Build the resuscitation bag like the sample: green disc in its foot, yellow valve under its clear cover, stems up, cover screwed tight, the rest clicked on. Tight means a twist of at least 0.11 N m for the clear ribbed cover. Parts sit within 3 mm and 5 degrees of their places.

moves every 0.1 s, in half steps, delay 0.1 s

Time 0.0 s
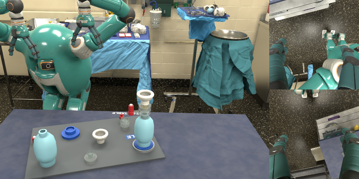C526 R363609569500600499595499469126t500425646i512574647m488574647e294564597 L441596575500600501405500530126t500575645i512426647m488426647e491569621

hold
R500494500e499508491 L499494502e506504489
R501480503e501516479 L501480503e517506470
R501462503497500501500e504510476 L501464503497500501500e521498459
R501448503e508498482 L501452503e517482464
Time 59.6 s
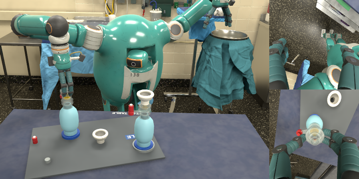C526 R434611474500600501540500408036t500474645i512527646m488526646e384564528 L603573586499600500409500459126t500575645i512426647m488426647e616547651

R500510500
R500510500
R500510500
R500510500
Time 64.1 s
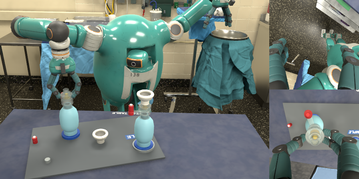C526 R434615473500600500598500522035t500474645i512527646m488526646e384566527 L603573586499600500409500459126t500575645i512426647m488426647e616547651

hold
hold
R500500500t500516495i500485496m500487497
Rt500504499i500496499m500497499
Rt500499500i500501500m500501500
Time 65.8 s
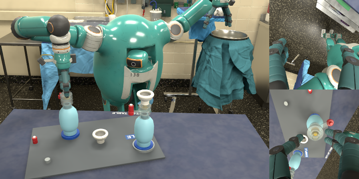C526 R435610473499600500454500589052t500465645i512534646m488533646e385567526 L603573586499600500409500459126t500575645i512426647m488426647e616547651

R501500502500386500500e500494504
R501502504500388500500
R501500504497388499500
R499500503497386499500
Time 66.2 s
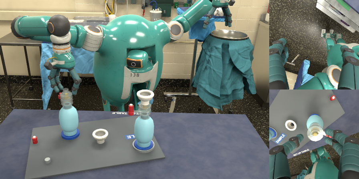C526 R435610473500600500403500525052t500465645i512534646m488533646e385566527 L603573586499600500409500459126t500575645i512426647m488426647e617547651

R496500501498386501500
R496500501500386500500
R498500501500386500500
R498500501498388501500
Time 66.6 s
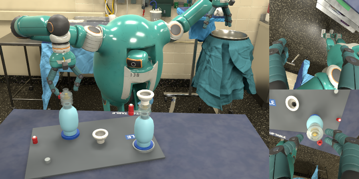C526 R434610474500600499412500453052t500465645i512534646m488533646e384566528 L603573586499600500409500459126t500575645i512426647m488426647e617547651

R498500501498388501500
R498500501500386500500
R497502499500386500500
R499500498498386501500
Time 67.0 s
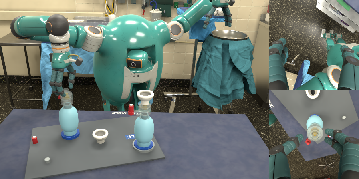C526 R434610474501600500485500401052t500465645i512534646m488533646e384567528 L603573586499600500409500459126t500575645i512426647m488426647e617547651

R499500498498394501500
R499500498500434500500
hold
hold
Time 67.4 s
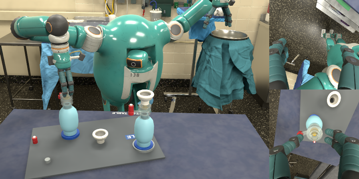C526 R434610474500600500543500410052t500465645i512534646m488533646e384567527 L603573586499600500409500459126t500575645i512426647m488426647e617547651

R500500500500500500500
hold
Rt500504500i500496500m500496500
R498502501t500512500i500488500m500489500
R497504499m500489500
Rt500512500i500488500m500489500
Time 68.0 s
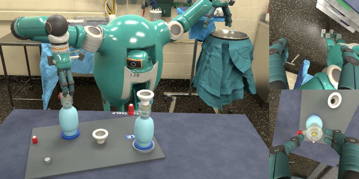C526 R434610474501600500545500411039t500472645i512528647m488527646e384567527 L603573586499600500409500459126t500575645i512426647m488426647e617547651

Rt500511500i500488500m500489500
Rt500502500i500498500m500498500
Rt500510496i500492497m500492497
R500502500t500506497i500495498m500496498
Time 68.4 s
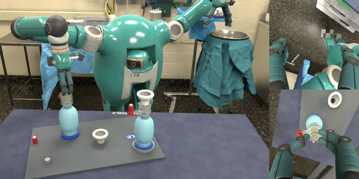C526 R433611473501600500545500411020t500481645i512518647m488518646e384567527 L603573586499600500409500459126t500575645i512426647m488426647e617547651

R500506500500506500500t500504499i500496499m500497500
R498510501500536500500
R498510501502570499500i500498500
R500510500503586501500
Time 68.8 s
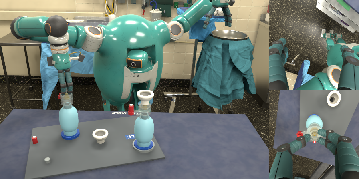C526 R433611474501600500528499404015t500483644i512516646m488515645e384567528 L603573586499600500409499459126t500575645i512426647m488426647e616547651

R500510500503590501500
R500510500503590501500
R500510500502592499500
R500510500502592499500
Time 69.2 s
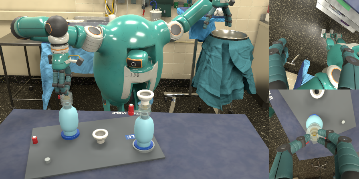C526 R434611474501600500464500407015t500483644i512517646m488515645e384567528 L603573586499600500409499459126t500575645i512426647m488426647e617547651

R500510500503592501500
R500510500503592501500
R500510500503592501500
R500510500503590501500
